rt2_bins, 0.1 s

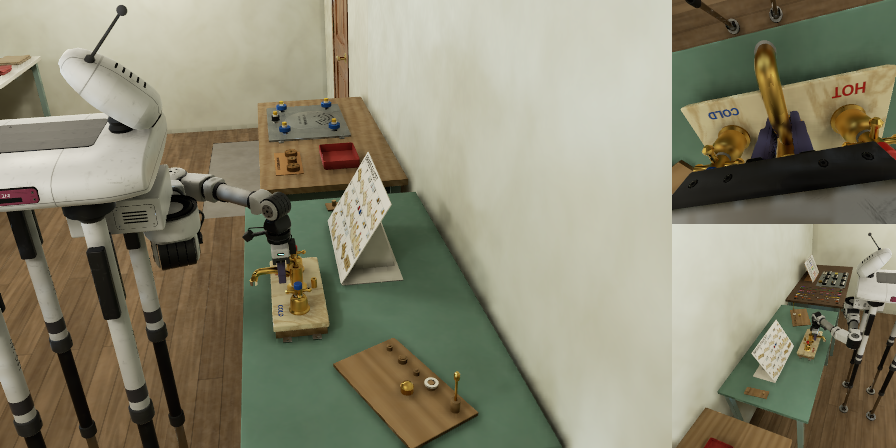R 494 144 92, 1 0 -100, -1 100 0, 19. Base. Camera 465 -1314 1027, 11 88 -47, 99 -14 -3

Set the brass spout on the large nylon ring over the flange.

0 128 128 128 128 128 128 183 128 128 128
